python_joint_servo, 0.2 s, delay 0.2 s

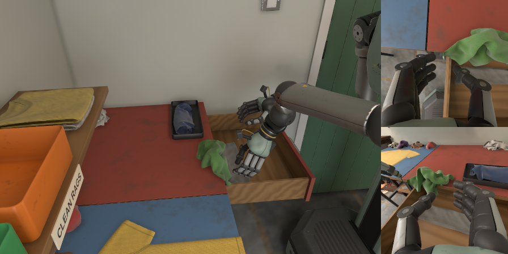R joints -15 -3 13 127 -39 -37 104, 549 -177 904, 89 31 -34, 33 -94 1, 35, tips 0 -27 145, 23 26 146, 0 26 147, -23 25 147. L joints 85 25 -97 97 -68 -32 -113, 625 74 872, 48 -4 -87, -1 -100 4, 34, tips 0 27 145, 23 -26 147, 0 -25 147, -23 -25 147. Torso joints 715. Base. Camera 839 796 1511, -5 -84 -54, -100 8 -3
right.servo_j([-0.268, -0.061, 0.224, 2.221, -0.685, -0.648, 1.813])
right.gripper.move(0.035)
right.move_thumb(0.000, -0.027, 0.145)
right.move_index(0.023, 0.026, 0.146)
right.move_middle(0.000, 0.026, 0.147)
right.move_ring(-0.023, 0.025, 0.147)
left.servo_j([1.480, 0.441, -1.692, 1.688, -1.192, -0.562, -1.971])
left.gripper.move(0.034)
left.move_thumb(0.000, 0.027, 0.145)
left.move_index(0.023, -0.026, 0.147)
left.move_middle(0.000, -0.025, 0.147)
left.move_ring(-0.023, -0.025, 0.147)
torso.move(0.715)
base.move(0.000, 0.000, 0.000)

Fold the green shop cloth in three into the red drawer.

left.servo_j([1.444, 0.410, -1.751, 1.738, -1.090, -0.773, -1.963])
left.gripper.move(0.035)
